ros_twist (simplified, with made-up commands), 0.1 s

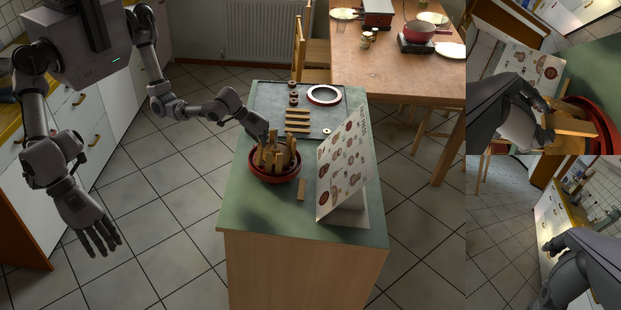R 592 -425 1182, 0 0 -100, 100 0 0, 96, tips 15 -12 123, 26 105 124, 5 106 125, -16 106 122, -40 102 103. L 578 283 978, 11 35 -93, -99 6 -9, 11, tips 14 -27 124, 22 -62 126, 5 -45 64, -12 -43 57, -28 -40 52. Base. Camera 1206 -638 1929, -47 57 -67, 78 62 -3

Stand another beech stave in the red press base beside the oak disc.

right_twist: {linear: {x: 0.000, y: 0.000, z: 0.000}, angular: {x: 0.00, y: 0.00, z: 0.00}}
right_gripper: {position: 0.096}
right_thumb: {thumb_x: 0.000, thumb_y: 0.000, thumb_z: 0.000}
right_index: {index_x: 0.000, index_y: 0.000, index_z: 0.000}
right_middle: {middle_x: 0.000, middle_y: 0.000, middle_z: 0.000}
right_ring: {ring_x: 0.000, ring_y: 0.000, ring_z: 0.000}
right_little: {little_x: 0.000, little_y: 0.000, little_z: 0.000}
left_twist: {linear: {x: 0.009, y: -0.007, z: -0.003}, angular: {x: 0.01, y: 0.00, z: -0.03}}
left_gripper: {position: 0.000}
left_thumb: {thumb_x: 0.000, thumb_y: 0.000, thumb_z: 0.000}
left_index: {index_x: 0.000, index_y: 0.000, index_z: 0.000}
left_middle: {middle_x: 0.000, middle_y: 0.000, middle_z: 0.000}
left_ring: {ring_x: 0.000, ring_y: 0.000, ring_z: 0.000}
left_little: {little_x: 0.000, little_y: 0.000, little_z: 0.000}
cmd_vel: {linear: {x: 0.000, y: 0.000}, angular: {z: 0.00}}
